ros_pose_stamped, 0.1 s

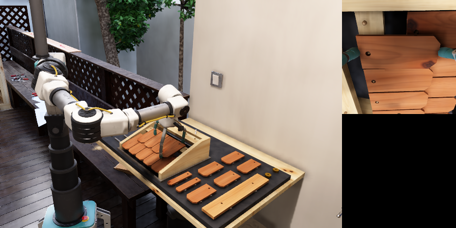R 529 -270 116, 5 34 -94, -100 0 -5, 147, tips 0 -77 200, 66 39 199, -75 43 199. Base. Camera 294 -1411 764, 20 90 -39, 98 -20 3
pose: {position: {x: 0.5287, y: -0.2696, z: 0.1158}, orientation: {x: -0.699, y: 0.695, z: 0.104, w: 0.137}}
gripper: {position: 0.1473}
thumb: {thumb_x: 0.0000, thumb_y: -0.0769, thumb_z: 0.1995}
index: {index_x: 0.0664, index_y: 0.0385, index_z: 0.1995}
middle: {middle_x: -0.0749, middle_y: 0.0434, middle_z: 0.1994}
base: {forward: 0.0000, left: 0.0000, turn_left: 0.000}

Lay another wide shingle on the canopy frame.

pose: {position: {x: 0.5286, y: -0.2694, z: 0.1148}, orientation: {x: -0.699, y: 0.695, z: 0.103, w: 0.138}}
gripper: {position: 0.1327}
thumb: {thumb_x: 0.0000, thumb_y: -0.0697, thumb_z: 0.2005}
index: {index_x: 0.0581, index_y: 0.0281, index_z: 0.2007}
middle: {middle_x: -0.0750, middle_y: 0.0436, middle_z: 0.1996}
base: {forward: 0.0000, left: -0.0001, turn_left: 0.000}
